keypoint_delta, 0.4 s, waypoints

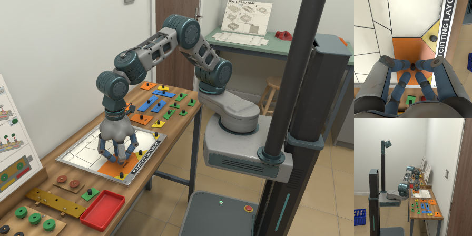R -173 594 707, 0 100 0, 38 0 -92, 23, tips 0 -21 157, 21 0 157, 0 21 157, -21 0 158. Base. Camera 634, 2 53 85, 100 -3 0

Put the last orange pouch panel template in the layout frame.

R490472554511501506494500492t500500500i500500500m500500500r500500500 B500500500
